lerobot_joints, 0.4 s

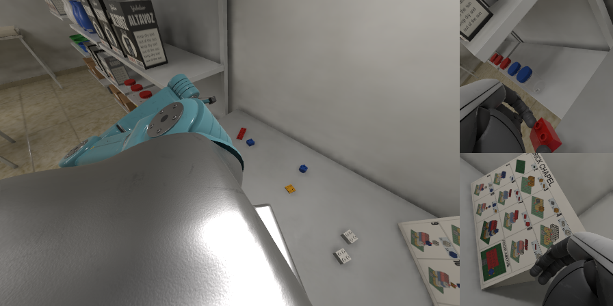R joints 90 77 -80 125 -111 61 -145, 469 -300 237, 0 0 -100, 96 29 0, 51, tips 15 14 124, 21 80 125, 4 79 125. L joints -55 19 80 134 34 -98 70, 34 620 177, 0 0 -100, 29 -96 0, 16, tips 18 -25 107, 18 -67 108, 6 -45 63. Torso joints 290. Base. Head 78 49. Camera 91 76 583, 14 65 -75, 98 -21 0
{"right_j1.pos": 89.7, "right_j2.pos": 77.4, "right_j3.pos": -80.2, "right_j4.pos": 124.6, "right_j5.pos": -110.8, "right_j6.pos": 61.0, "right_j7.pos": -144.9, "right_grip.pos": 53, "right_thumb_x.pos": 14.7, "right_thumb_y.pos": 13.8, "right_thumb_z.pos": 124.5, "right_index_x.pos": 20.9, "right_index_y.pos": 79.7, "right_index_z.pos": 125.3, "right_middle_x.pos": 4.2, "right_middle_y.pos": 79.1, "right_middle_z.pos": 125.3, "left_j1.pos": -54.5, "left_j2.pos": 18.9, "left_j3.pos": 80.4, "left_j4.pos": 133.8, "left_j5.pos": 34.0, "left_j6.pos": -97.5, "left_j7.pos": 70.4, "left_grip.pos": 17, "left_thumb_x.pos": 17.6, "left_thumb_y.pos": -24.8, "left_thumb_z.pos": 107.0, "left_index_x.pos": 17.9, "left_index_y.pos": -66.6, "left_index_z.pos": 108.1, "left_middle_x.pos": 6.2, "left_middle_y.pos": -45.4, "left_middle_z.pos": 62.7, "t1.pos": 290.3, "forward.pos": 0.0, "left.pos": 0.0, "turn_left.pos": 0.0, "pan.pos": 77.9, "tilt.pos": 48.6}

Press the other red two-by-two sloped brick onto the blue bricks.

{"right_j1.pos": 89.6, "right_j2.pos": 77.4, "right_j3.pos": -80.2, "right_j4.pos": 124.6, "right_j5.pos": -110.9, "right_j6.pos": 60.9, "right_j7.pos": -144.9, "right_grip.pos": 53, "right_thumb_x.pos": 14.6, "right_thumb_y.pos": 13.0, "right_thumb_z.pos": 124.0, "right_index_x.pos": 20.9, "right_index_y.pos": 80.2, "right_index_z.pos": 125.4, "right_middle_x.pos": 4.2, "right_middle_y.pos": 79.3, "right_middle_z.pos": 125.3, "left_j1.pos": -50.4, "left_j2.pos": 4.8, "left_j3.pos": 75.4, "left_j4.pos": 134.8, "left_j5.pos": 30.1, "left_j6.pos": -82.1, "left_j7.pos": 52.9, "left_grip.pos": 1, "left_thumb_x.pos": 17.7, "left_thumb_y.pos": -31.7, "left_thumb_z.pos": 104.0, "left_index_x.pos": 18.5, "left_index_y.pos": -58.0, "left_index_z.pos": 104.8, "left_middle_x.pos": 6.2, "left_middle_y.pos": -45.5, "left_middle_z.pos": 62.7, "t1.pos": 290.9, "forward.pos": 0.0, "left.pos": 0.0, "turn_left.pos": 0.0, "pan.pos": 77.9, "tilt.pos": 48.6}
